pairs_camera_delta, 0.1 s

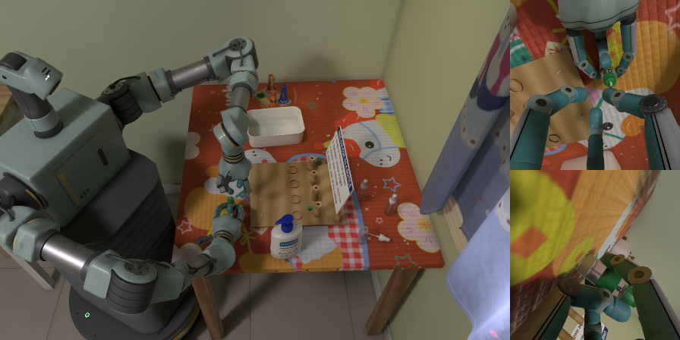R -74 126 1298, 10 -45 89, 3 -89 -46, 28, tips 0 29 103, 18 7 152, -17 4 150. L -52 58 1226, 3 64 77, -98 19 -11, 22, tips 0 19 146, 17 -9 146, -17 -8 146. Base. Camera 1102, -3 -64 -77

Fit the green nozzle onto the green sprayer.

R: position x=+0 y=+1 z=+0 rotation rx=-0.1 ry=-0.1 rz=+0.1 grip=-15 thumb thumb_x=+0 thumb_y=+0 thumb_z=-1 index index_x=-18 index_y=-6 index_z=-7 middle middle_x=+16 middle_y=-3 middle_z=-5 | L: position x=+39 y=-2 z=-2 rotation rx=-1.0 ry=-20.3 rz=-24.6 grip=+1 thumb thumb_x=+0 thumb_y=+1 thumb_z=+1 index index_x=+1 index_y=-1 index_z=+0 middle middle_x=+0 middle_y=-1 middle_z=+0 | base forward=+0 left=+0 turn_left=+0.0
